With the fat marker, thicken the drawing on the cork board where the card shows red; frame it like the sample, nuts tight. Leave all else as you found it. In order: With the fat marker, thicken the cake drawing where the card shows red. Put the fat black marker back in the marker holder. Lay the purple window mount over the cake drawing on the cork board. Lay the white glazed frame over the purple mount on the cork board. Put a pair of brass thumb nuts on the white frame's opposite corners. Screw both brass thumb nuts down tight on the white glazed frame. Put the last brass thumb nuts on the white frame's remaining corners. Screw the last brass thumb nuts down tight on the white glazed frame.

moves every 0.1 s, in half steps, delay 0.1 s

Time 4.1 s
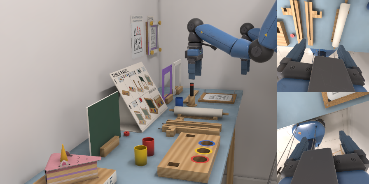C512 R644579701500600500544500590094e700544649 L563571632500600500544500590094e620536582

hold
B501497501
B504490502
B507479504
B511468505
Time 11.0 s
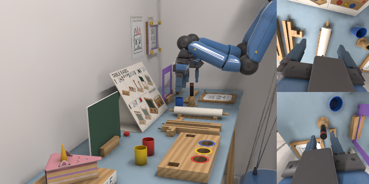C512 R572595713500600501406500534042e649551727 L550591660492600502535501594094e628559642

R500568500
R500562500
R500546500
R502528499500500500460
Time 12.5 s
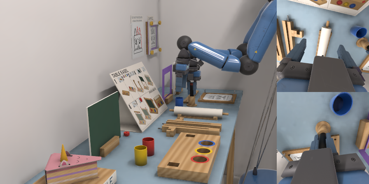C512 R572606713500600500406500534021e650552727 L550591660492600502535501594094e628559642

R509428505500498500500
R527448520500494500500
R550476540500494500500
R573502556500492504500
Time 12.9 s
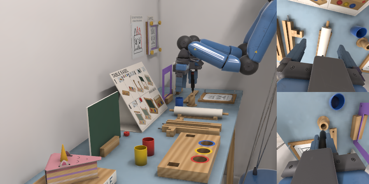C512 R576593716500600500405500532021e655555729 L550591660492600502535501594094e628559642

R588518567501490506500
R594528570501490502500
R594532570501490497500
R590534567502490495500
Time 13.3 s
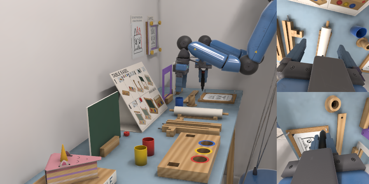C512 R596597730497600499403497525021e676563735 L550591660492600502535501594094e628559642

R586532563502490495500
R568522549500492496500
R547514533501494497500
R524508517
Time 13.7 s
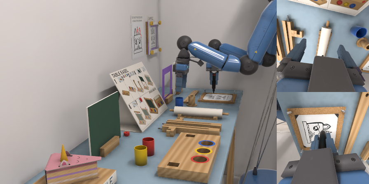C512 R612603743500600499402500518021e690565737 L550591660492600502535501594094e628559642

R507502505
hold
hold
hold
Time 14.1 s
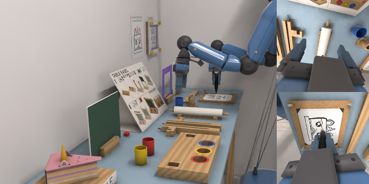C512 R614603744500600500402500517021e691565736 L550591660492600502535501594094e628559642

hold
R488502503
R477506507
R482516504
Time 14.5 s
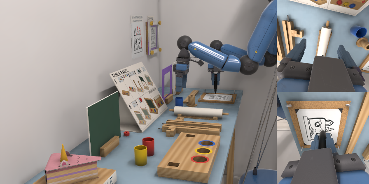C512 R612604745500600500402500517021e689565737 L550591660492600502535501594094e628559642

R494524501
R500524500
R502518499
R500512500
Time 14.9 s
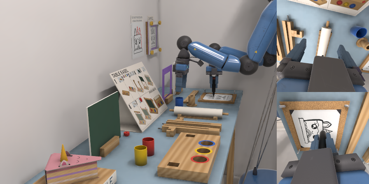C512 R611609745500600500402500517021e689565737 L550591660492600502535501594094e628559642

R498508501
R495504503
R491502504
R490502507
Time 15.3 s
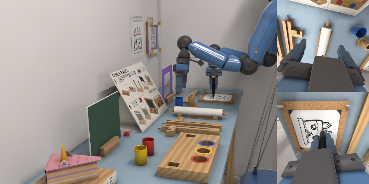C512 R610610745500600500402500517021e688565737 L550591660492600502535501594094e628559642

R488502508
R487502511
R487502511
R489502510
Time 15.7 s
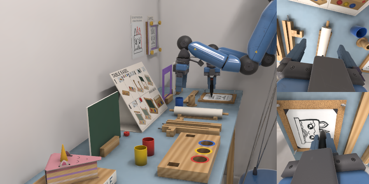C512 R607610747500600500402500517021e685564737 L550591660492600502535501594094e628559642

R489502510
R487502511
R487502511
R488502508
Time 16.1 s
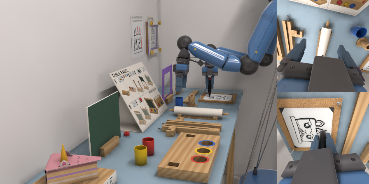C512 R605610749500600500402500517021e683564738 L550591660492600502535501594094e628559642

R488502508
R490502507
R494502505
R500502504
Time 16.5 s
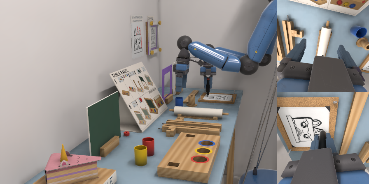C512 R603610750500600500402500517021e681564738 L550591660492600502535501594094e628559642

R508502503
R513502500
R515502499
R518502500
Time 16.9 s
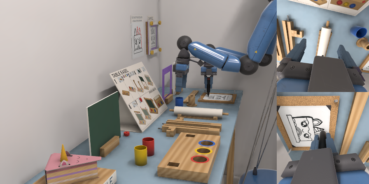C512 R605610751500600500402500517021e683564738 L550591660492600502535501594094e628559642

R518502500
R518502500
R520502499
R517502498
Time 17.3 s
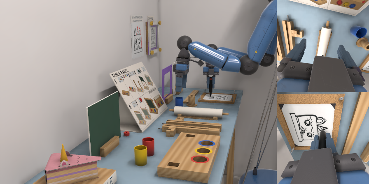C512 R608610751500600500402500517021e686565738 L550591660492600502535501594094e628559642

R515502499
R515502499
R515502499
R513502500
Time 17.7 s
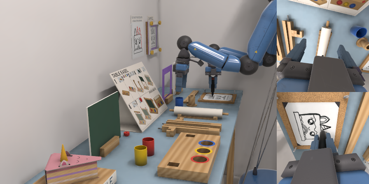C512 R611610750500600500402500517021e689565737 L550591660492600502535501594094e628559642

R510502502
R506500499
R504498498
R502490499
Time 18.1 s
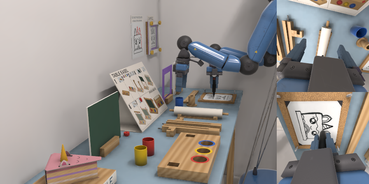C512 R613610750500600500402500517021e690565737 L550591660492600502535501594094e628559642

R500484500
R500488500
hold
hold
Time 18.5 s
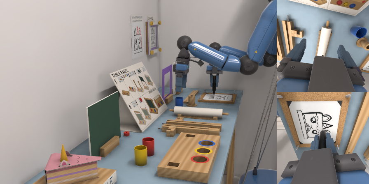C512 R613607750500600500402500517021e690565737 L550591660492600502535501594094e628559642

hold
R503506507
R504512513
R503512510
R501508502
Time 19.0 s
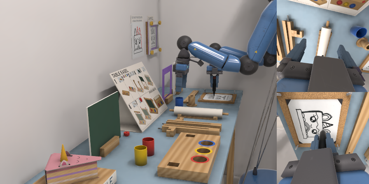C512 R613609752500600500402500517021e690565737 L550591660492600502535501594094e628559642

R496504500
R492502502
R487502502
R484502503
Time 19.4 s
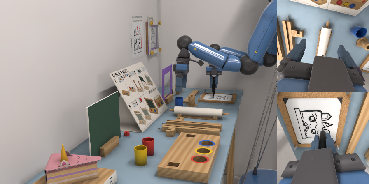C512 R612610752500600500402500517021e689565738 L550591660492600502535501594094e628559642

R483502506
R484502508
R487502511
R490502511
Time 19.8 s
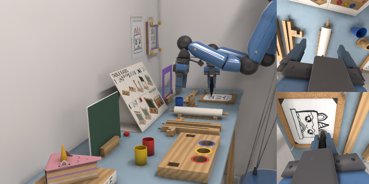C512 R609610754500600500402500517021e685564738 L550591660492600502535501594094e628559642

R491502513
R494502514
R499502512
R503502510
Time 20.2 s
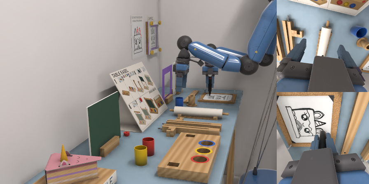C512 R607610756500600500402500517021e684564739 L550591660492600502535501594094e628559642

R508502507
R512502506
R515502504
R517502503
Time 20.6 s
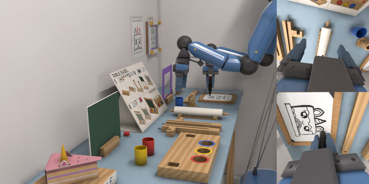C512 R609610758500600500402500517021e686564739 L550591660492600502535501594094e628559642

R518502500
R517502498
R516502497
R515502495
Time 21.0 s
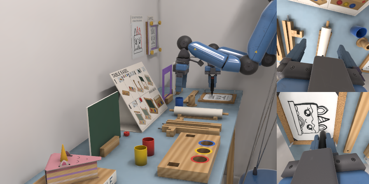C512 R612610758500600500402500517021e689565738 L550591660492600502535501594094e628559642

R513502496
R511502499
R508502503
R509502505
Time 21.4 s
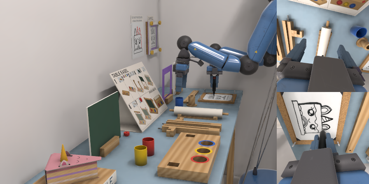C512 R614610757500600500402500517021e691565737 L550591660492600502535501594094e628559642

R512502507
R512502507
R513502505
R516502501
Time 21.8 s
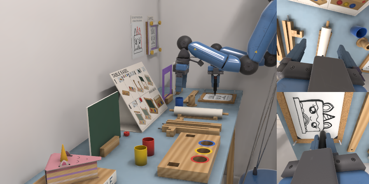C512 R616610758500600500402500517021e692565737 L550591660492600502535501594094e628559642

R519502498
R520502495
R519502493
R521502492
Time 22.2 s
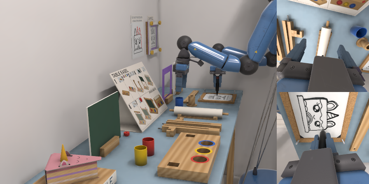C512 R620610758500600500402500517021e697565736 L550591660492600502535501594094e628559642

R523502493
R523502493
R523502493
R523502493
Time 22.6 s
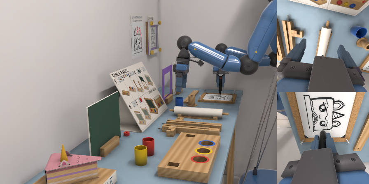C512 R625610756500600500402500517021e701565735 L550591660492600502535501594094e628559642

R523502493
R521502492
R519502493
R517502494
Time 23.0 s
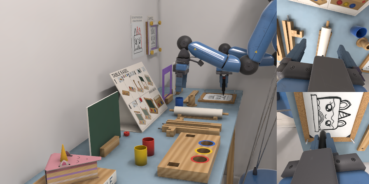C512 R630610755500600500402500517021e706565733 L550591660492600502535501594094e628559642

R513502494
R509500496
hold
R502496499
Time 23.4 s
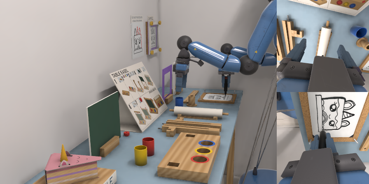C512 R632610754500600500402500517021e708564733 L550591660492600502535501594094e628559642

R500488500
R500484500
R502488499
hold
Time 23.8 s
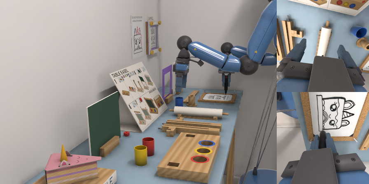C512 R632608754500600500402500517021e708564733 L550591660492600502535501594094e628559642

hold
hold
R478494486500502500500
R454488469500504500500
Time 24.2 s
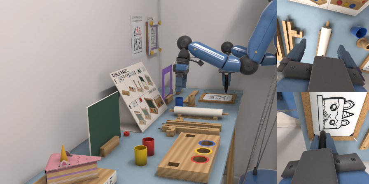C512 R630607753500600500402500518021e706565734 L550591660492600502535501594094e628559642

R431482453500506500500
R418476444498506501500
R411472439499508503500
R408472438499508507500
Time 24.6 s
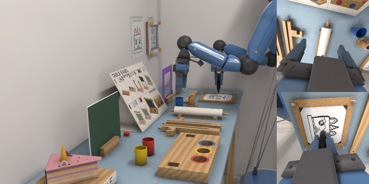C512 R616603743500600500402500522021e695565736 L550591660492600502535501594094e628559642

R408472438499508507500
R410474437497508504500
R409476435497506499500
R408480438500506496500
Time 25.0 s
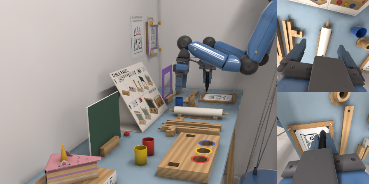C512 R595597728497600500404497528021e676563735 L550591660492600502535501594094e628559642

R411486441500508496500
R419492443499508498500
R437496457
R457498472498502501500
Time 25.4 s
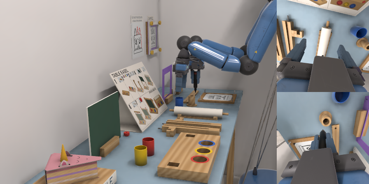C512 R575594715500600500406500533021e652553728 L549591660492600502535501594094e628559642

R480500485498502501500
hold
R500500500
hold
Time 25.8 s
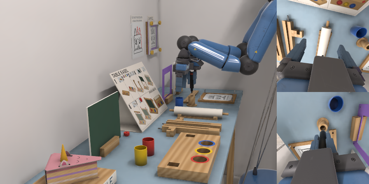C512 R572595713500600499406500534021e649551727 L550591660492600502535501594094e628559642

hold
R500516500
R500534500
R502552499
R502560499
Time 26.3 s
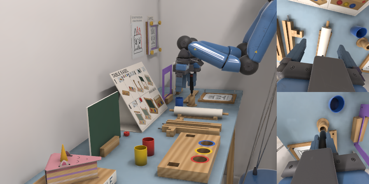C512 R572600713500600499406500534021e650552727 L550591660492600502535501594094e628559642

R501550502
R501534502501500502519
R500518500
R502506499
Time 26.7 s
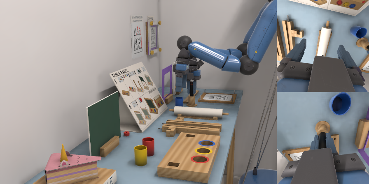C512 R572610713500600500406500534021e651552727 L550591660492600502535501594094e628559642

R500500500500500500500
hold
hold
hold
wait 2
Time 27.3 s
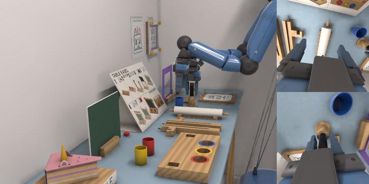C512 R572610713500600500406500534040e651552727 L550591660492600502535501594094e628559642

R500472500
R500444500
R502424499
R498412501
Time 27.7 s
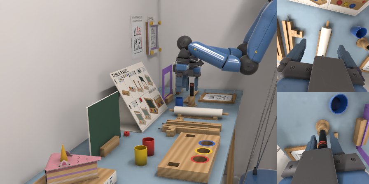C512 R572602713500600500406500534040e650552727 L550591660492600502535501594094e628559642

R487414511501500502500
R473424522500500504500
R453430536498500505500
R436432551499500507500
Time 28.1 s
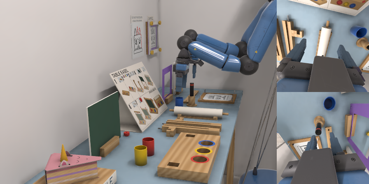C512 R568584716497600500406497534040e646550728 L550591660492600502535501594094e628559642

R428440559501500502500
R428448562502500495500
R428456562501500493500
R431466560499500494500
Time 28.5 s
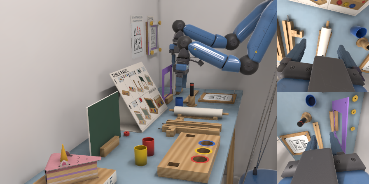C512 R552571729498600500406498534040e632538732 L550591660492600502535501594094e628559642

R447482548501500497500
R464494531
R481500516
hold
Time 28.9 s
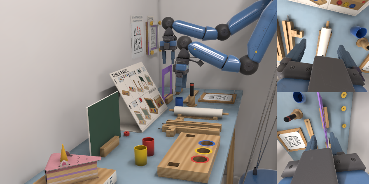C512 R541568738500600500406500534040e620524737 L550591660492600502535501594094e628559642

hold
hold
hold
R495508498
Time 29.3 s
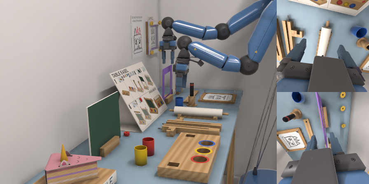C512 R541568739500600500406500534040e620523737 L550591660492600502535501594094e628559642

R489516496
R494528496
R499536498
R502532499
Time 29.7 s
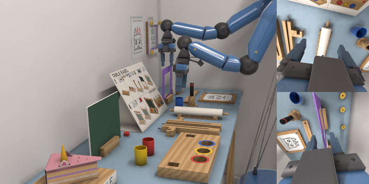C512 R540573738500600500406500534040e619522737 L550591660492600502535501594094e628559642

R500520500
R500510500
hold
hold
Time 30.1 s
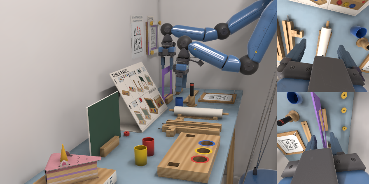C512 R539577738500600500406500534040e619523737 L550591660492600502535501594094e628559642

R500500500500500500460
hold
hold
hold
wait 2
